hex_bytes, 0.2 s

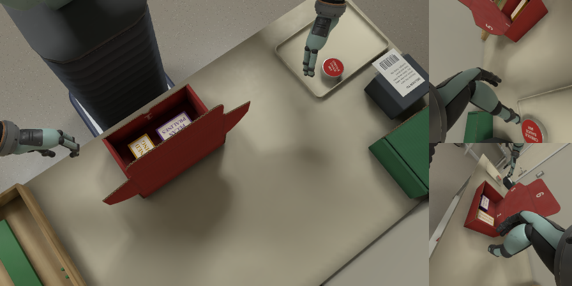R -317 795 218, 8 99 -12, 99 -6 15, 30, tips 12 18 104, 17 61 105, 3 61 105. L 247 838 466, 22 97 -10, 42 0 91, 77, tips 13 6 105, 18 -84 105, 3 -84 106. Base. Camera 966, 1 96 29, 100 -1 0

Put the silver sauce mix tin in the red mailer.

8038037FF8008008009FA8008008008008008008008008006BC9708D37C97F971A0D4800800800800800800800800800800800800
